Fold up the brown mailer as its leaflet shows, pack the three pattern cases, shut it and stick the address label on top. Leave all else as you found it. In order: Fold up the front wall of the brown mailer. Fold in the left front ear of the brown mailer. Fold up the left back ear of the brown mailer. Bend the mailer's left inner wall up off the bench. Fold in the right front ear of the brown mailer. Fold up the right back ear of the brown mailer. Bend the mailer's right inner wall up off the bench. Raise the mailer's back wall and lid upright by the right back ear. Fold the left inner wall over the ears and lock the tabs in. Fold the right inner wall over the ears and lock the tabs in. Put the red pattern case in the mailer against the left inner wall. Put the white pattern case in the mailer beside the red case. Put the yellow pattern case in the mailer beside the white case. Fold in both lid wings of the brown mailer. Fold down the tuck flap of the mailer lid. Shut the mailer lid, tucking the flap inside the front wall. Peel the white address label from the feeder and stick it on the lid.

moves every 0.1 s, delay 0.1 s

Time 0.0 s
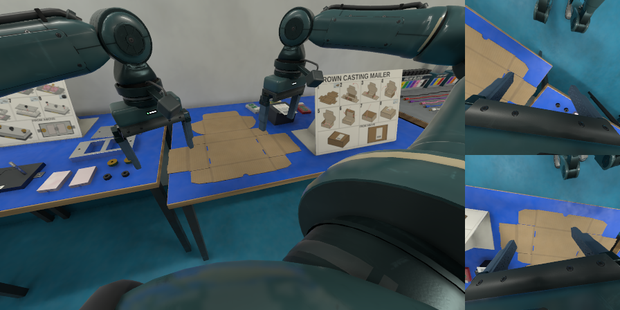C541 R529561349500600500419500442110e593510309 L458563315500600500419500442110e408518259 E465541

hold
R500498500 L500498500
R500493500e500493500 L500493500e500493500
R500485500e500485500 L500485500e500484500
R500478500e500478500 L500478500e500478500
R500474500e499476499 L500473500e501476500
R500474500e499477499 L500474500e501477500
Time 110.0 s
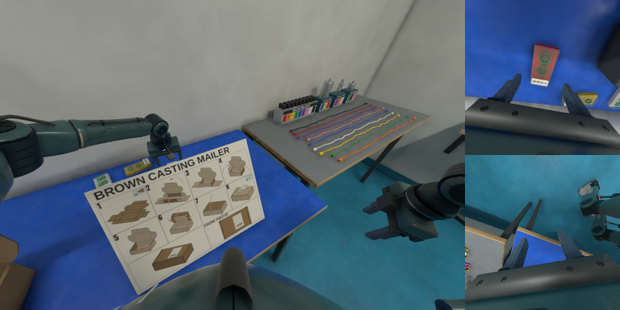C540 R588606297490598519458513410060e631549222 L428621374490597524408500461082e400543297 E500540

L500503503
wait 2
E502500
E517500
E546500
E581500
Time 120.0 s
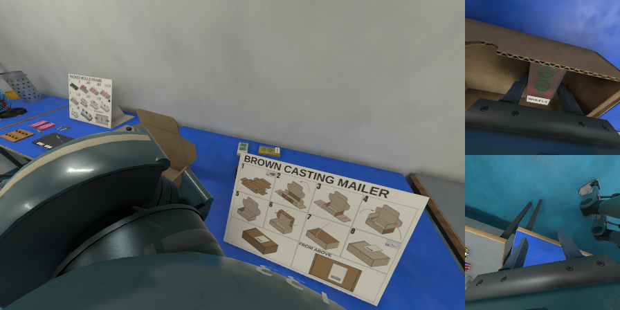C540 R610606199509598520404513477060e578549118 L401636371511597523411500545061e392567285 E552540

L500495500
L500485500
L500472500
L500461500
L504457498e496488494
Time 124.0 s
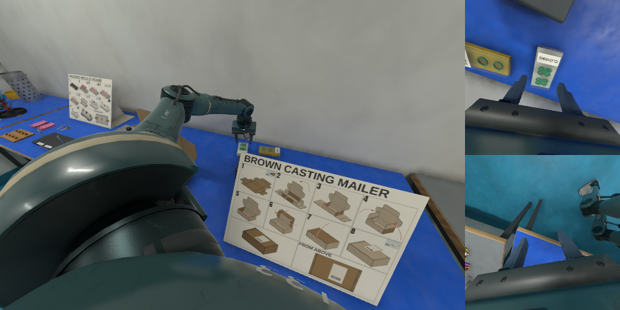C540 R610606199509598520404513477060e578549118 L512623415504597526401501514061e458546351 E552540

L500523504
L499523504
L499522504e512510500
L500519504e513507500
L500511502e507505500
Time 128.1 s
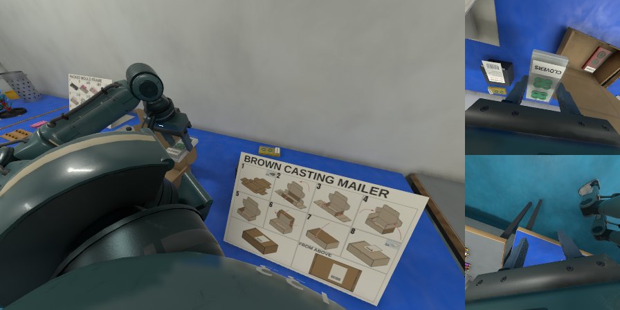C540 R610606199509598520404513477060e578549118 L453581348510597524407500536056e393558297 E552540

L456533513500503501500e495510462
L457535514500503501500e498508470
L459535516500503500500e500508479
L461536518500503500500e501508487
L465536520e502508496
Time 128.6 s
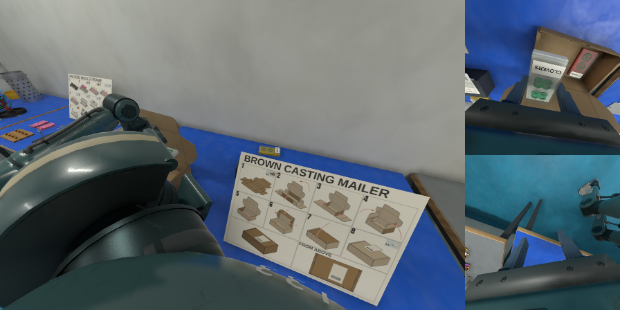C540 R610606199509598520404513477060e578549118 L431599355511597523409501541056e390562278 E552540

L469535520500502501500e502507501
L476528516501502501500
L484519512501502500500
L492509507
hold
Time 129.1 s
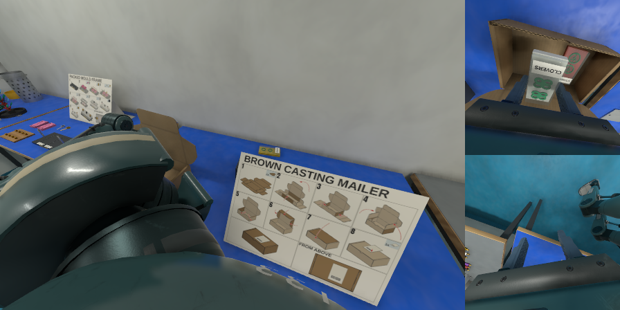C540 R610606199509598520404513477060e578549118 L418614363512597523410500544056e391565277 E552540

L500500500
hold
L500501500
L501511501e499497501
L502522501e497490501
L501530500e496484504
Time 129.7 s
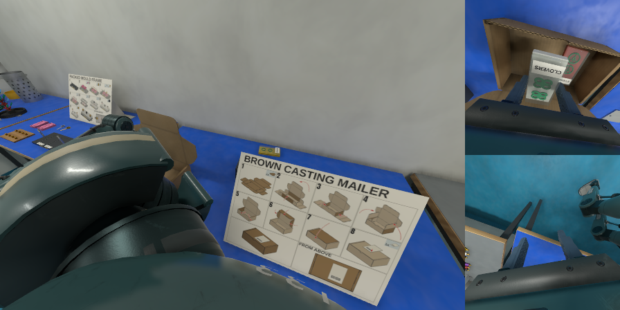C540 R610606199509598520404513477060e578549118 L418616363512596524410500545056e391565278 E552540

L500531500e497484507
L500530500e498486509
L500527500e499488511
L500523499e499488510
L500517499e499488509
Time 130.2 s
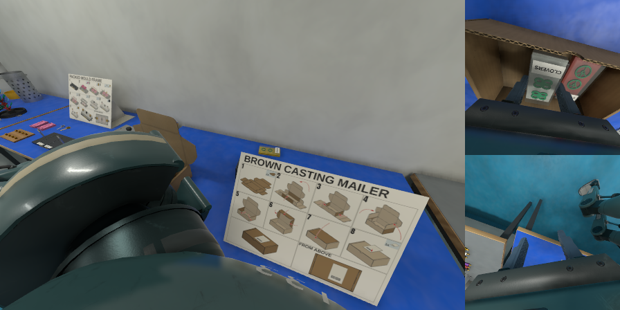C540 R610606199509598520404513477060e578549118 L418631364512597523410500544056e389558281 E552540

L500509500e500493508
L500503500
hold
hold
L500500500500500500510
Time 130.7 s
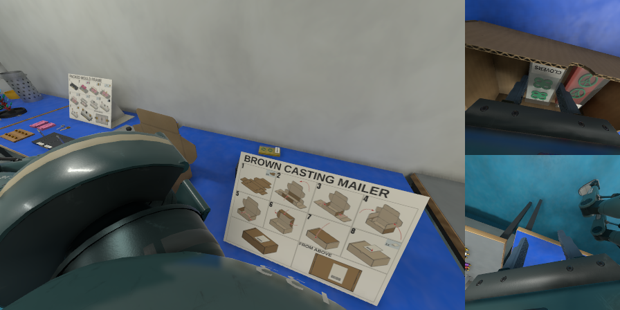C540 R610606199509598520404513477060e578549118 L418636363512597523410500544056e389554284 E552540

L500500500500500500506
hold
hold
L500498500502499504500e499492501
L499495500505497510500e499481506
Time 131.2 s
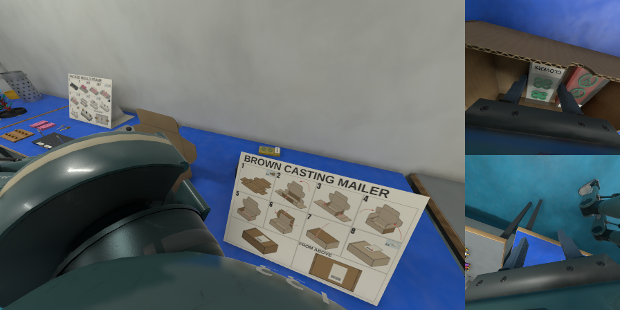C540 R610606199509598520404513477060e578549118 L418636363511597524410500544062e389554284 E552540

L500493499507496515500e499478507
L499493499507496515500e500489505
L495494502506497511500e500498501
L489497505503498506500e500499501
L486499507
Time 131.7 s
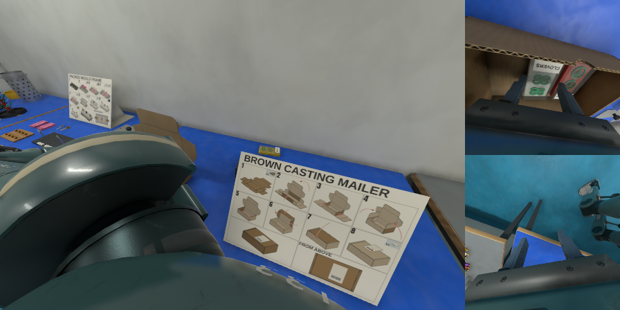C540 R610606199509598520404513477060e577549118 L416633364489593534411476538062e389548286 E552540

L486500507
L489500506
hold
L500495499
L506485497500500499500
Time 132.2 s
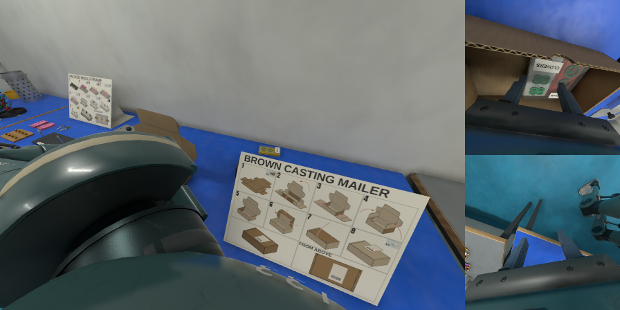C540 R610606199509598520404513477060e578549118 L411632366488593534411475537062e389547287 E552540

L510473495497501494500e498491490
Re500498499 L513462494493504487500e498489487
Re500500500 L514454495492507484500e498489487
L515449496493509487500e500491491
L515445498495510492500e500490496
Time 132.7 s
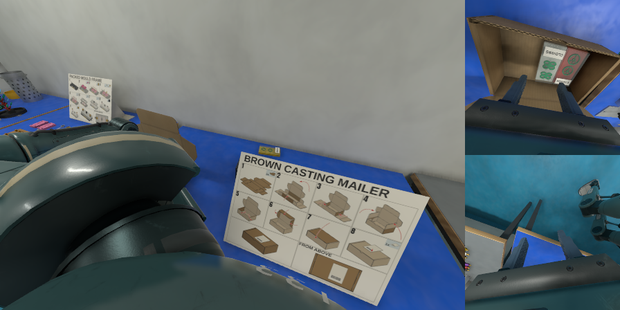C540 R610606199509598520404513477060e578549118 L417615364506596526411494544062e388542282 E552540

L514444499498512496500e500491497
L513443499499512499500e500497501
L513444499500512500500
L514444500500512500500
L513444500500513500500
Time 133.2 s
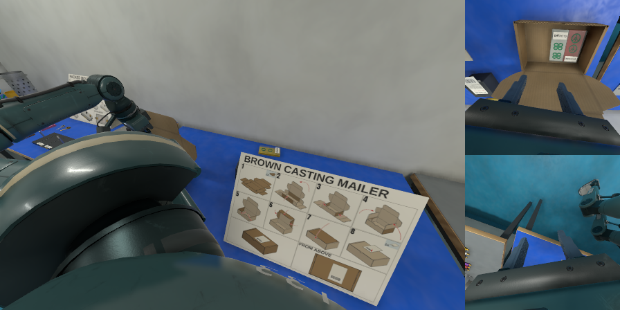C540 R610606199509598520404513477060e578549118 L424585363516597521422500562062e388539281 E552540

L513444500500513500500
L512446501500512500500e505490521
L511453501499510500500e505488518
L508465500499507500500e505486513
L505479500500504500500
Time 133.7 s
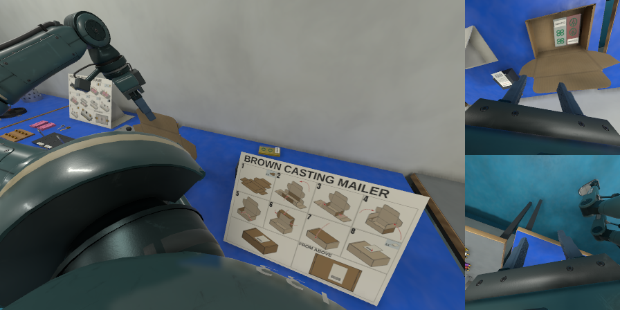C540 R610606198509598520404513477060e578549118 L430558363520597516437500577062e390532289 E552540

L502491501
hold
L500500501500500500500
L500500500
B499501498
B497502491
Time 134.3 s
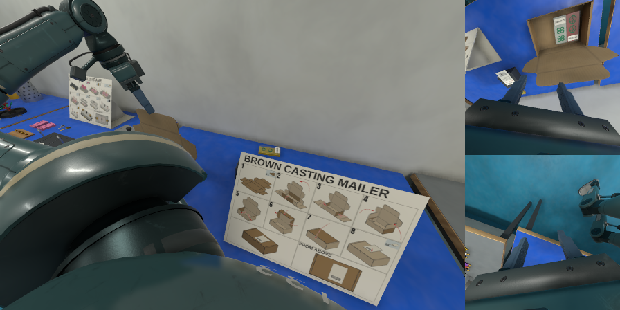C540 R610606199509598520404513477060e577549118 L431554363521597516439500579062e391530291 E552540

B494504480
B491506468
B488508458
B486510449
B484512440
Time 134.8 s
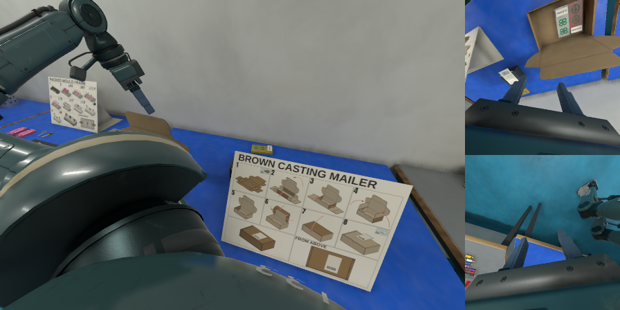C540 R610606199509598520404513477060e577549118 L431554363521597516439500579062e391530291 E552540

B482514433
B480515427
B478516423
B478517419
B477517417
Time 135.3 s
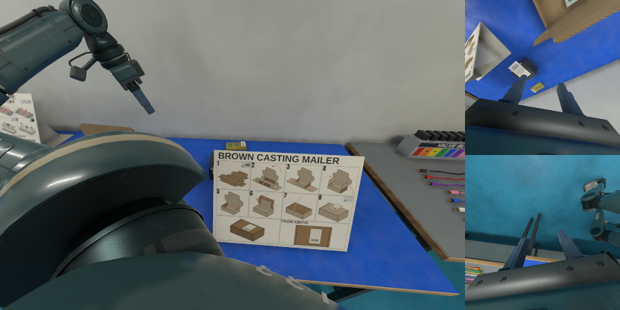C540 R610606199509598520404513477060e577549118 L431554363521597516439500579062e391530291 E552540

B478517417
B478517419
B479517422
B479516426
B481514431
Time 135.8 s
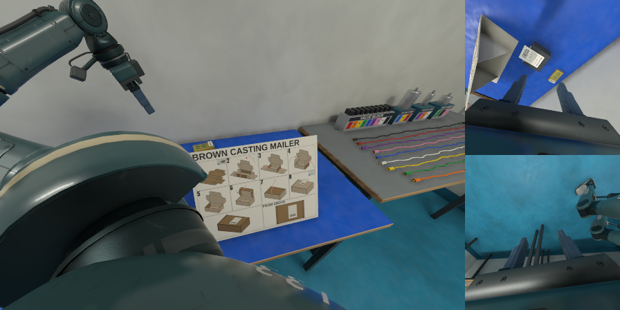C540 R610606199509598520404513477060e577549118 L431554363521597516439500579062e391530291 E552540

B483512438
B485510447
B488509456
B491507465
B493505476
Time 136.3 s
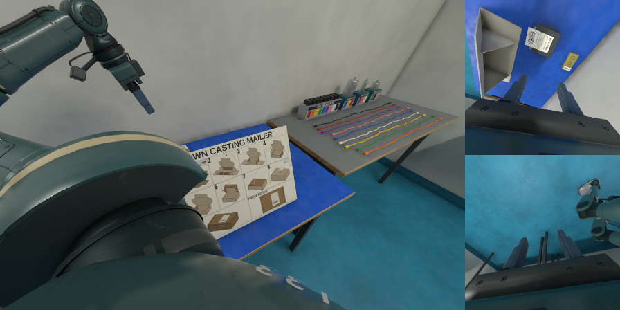C540 R610606199509598520404514477060e578549118 L431554363521597516439500579062e391530291 E552540

B496502487
hold
hold
hold
hold
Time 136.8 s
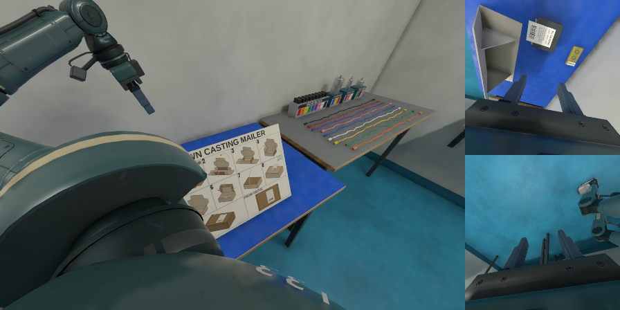C540 R610606199509598520404513477060e577549118 L431554363521597516439500579062e391530291 E552540

hold
hold
L497510507500500500520
L494522514
L490535523
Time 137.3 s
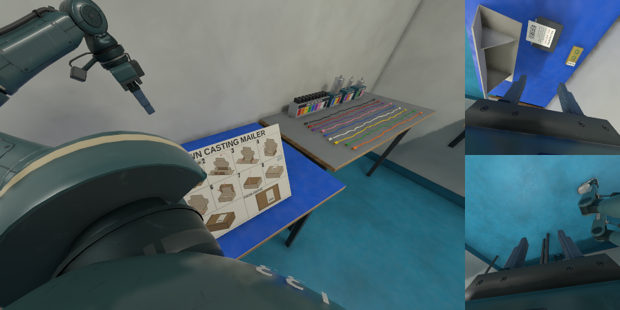C540 R610606199509598520404513477060e577549118 L431555364521597516439500579067e391530291 E552540

L488543527
L487547530
L487547531
L487547531
L487548531
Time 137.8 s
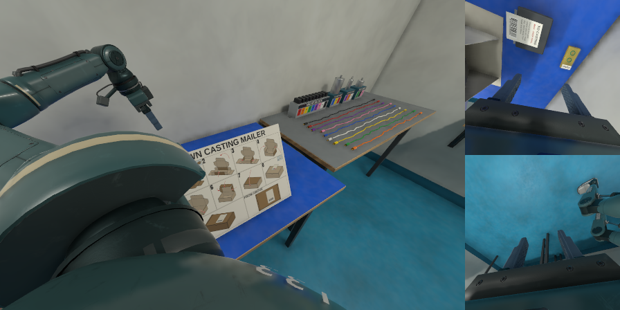C540 R610606199509598520404513477060e578549118 L425577378521597516439500579082e392535298 E552540

L487548531
L486548531
L486548531
L487548531
L488547530500500500500
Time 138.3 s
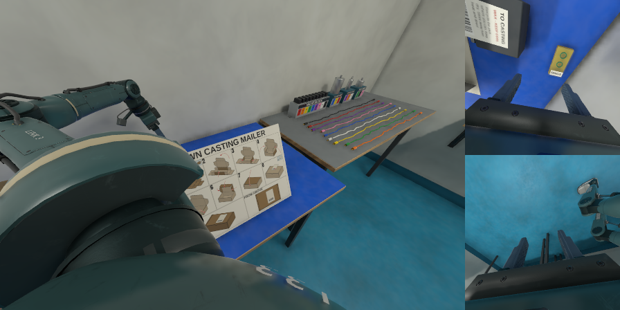C540 R610606199509598520404513477060e577549118 L418602394521597516439500579082e397540311 E552540

L489544528
L491535522
L493524516
L496512509
hold
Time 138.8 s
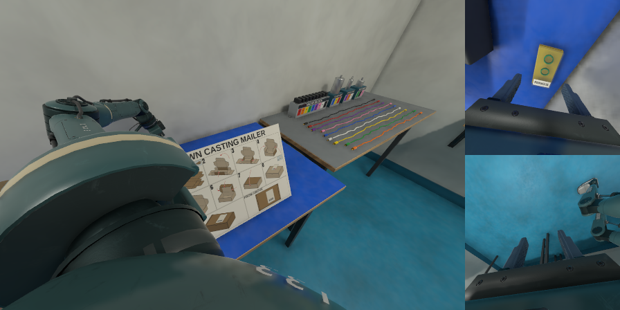C540 R610606198509598520404513477060e577549118 L412622406520597515439500579082e408545326 E552540

hold
hold
L502509500
L503518501
L504523502
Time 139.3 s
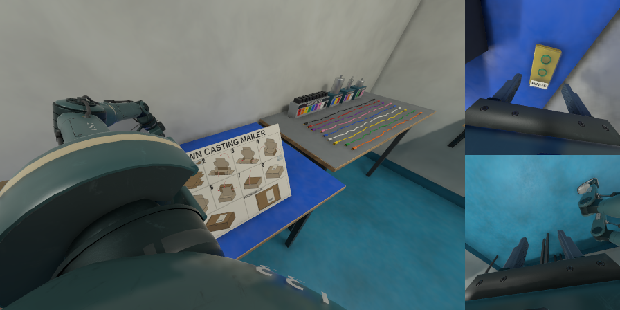C540 R610606199509598520404513477060e578549118 L412624407520597516439500579082e410546328 E552540

L504523502
L504521501
L502518501
L501511500
hold
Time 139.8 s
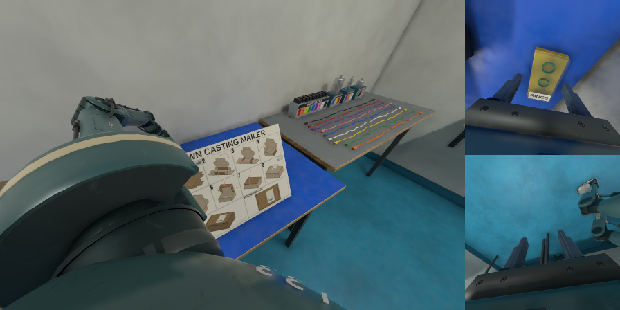C540 R610606199509598520404513477060e578549118 L414635408520597516439500579082e417547334 E552540

hold
L500500500
hold
hold
L500500500500500500471
hold
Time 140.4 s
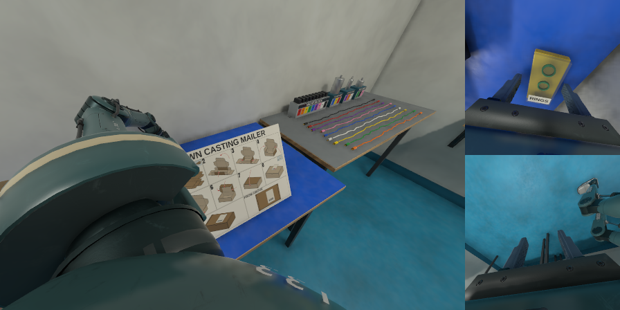C540 R610606199509598520404513477060e578549118 L414636408520597516439500579082e417547334 E552540

hold
hold
hold
hold
L500498500
L500488500500500500495
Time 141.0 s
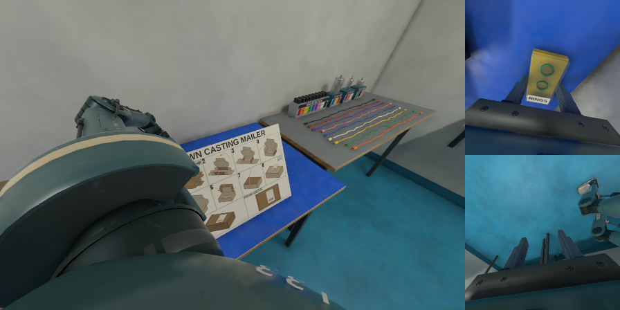C540 R610606199509598520404513477060e578549118 L414637408520597516439500579056e417547334 E552540

Re501500500 L501475499e485493488
L506465496
L513460491
L524459485
L532460479
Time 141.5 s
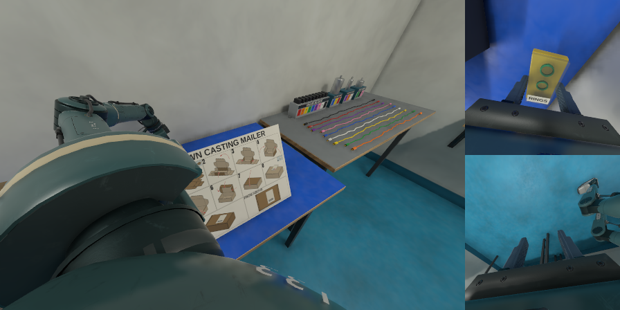C540 R610607199509598520404513477060e578550118 L417624406520597516439500579056e409544327 E552540

L537461477
L538462476
L538463475
L538463475
L539463475
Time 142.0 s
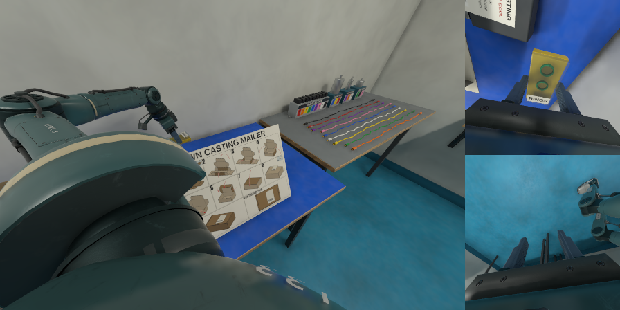C540 R610607199509598520404513477060e577550118 L435604394520597516438500579056e400539315 E552540

L539464475500501500500
L538464475
L537464475
L537464474
L538464473e505504509
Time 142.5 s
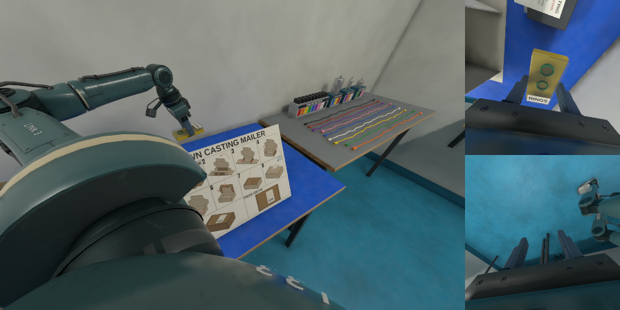C540 R610607199509598520404513477060e578550118 L455584381520597516439499579056e398536312 E552540

L537464472
L536464471
L536466469
L536469468
L539475467
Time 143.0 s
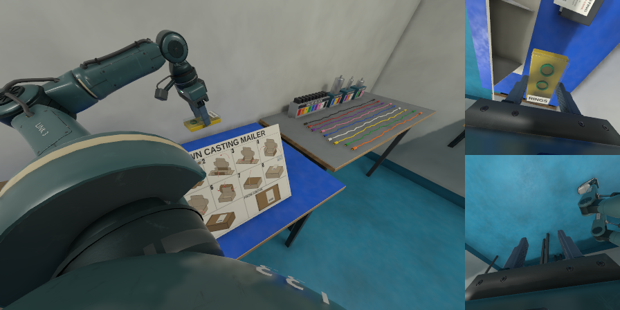C540 R610606199509598520404513477060e578550118 L474565366520597516439499579056e403537319 E552540

L542480467
L545488467
L547495466
L548499466
Re500500499 L548500467500501499500e555507532
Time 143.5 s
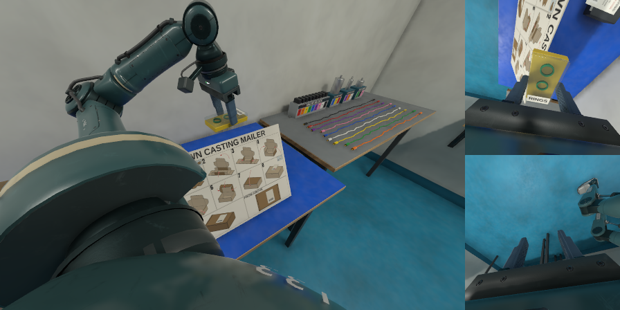C540 R610606199509598520404513477060e578550118 L496556348520597516439499580056e420541336 E552540

L548501467e557502526
L548502467e558494520
L549503467e555487515
L549504467e553480509
L548505467499500499500e548476504
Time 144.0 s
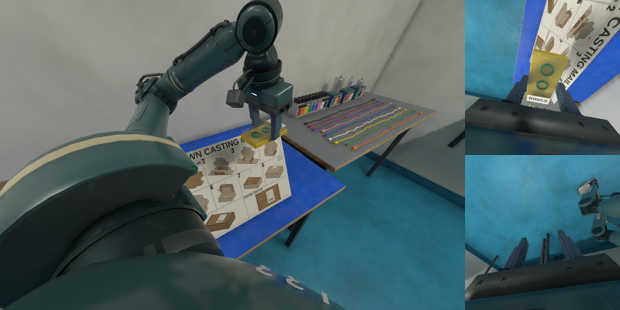C540 R610606199509598520404513477060e577550118 L521557331520597516440499580056e450540349 E552540

L548506468e549478500
L549507468e554483496
L549508468
L549508468
L548508468
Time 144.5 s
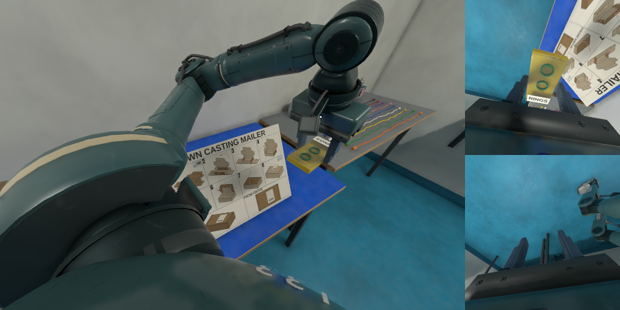C540 R610606199509598520404513477060e577550118 L546560314520597516440499580056e478530349 E552540

L547508469500501499500
L544507471
L536506477
L525504484
L513502492
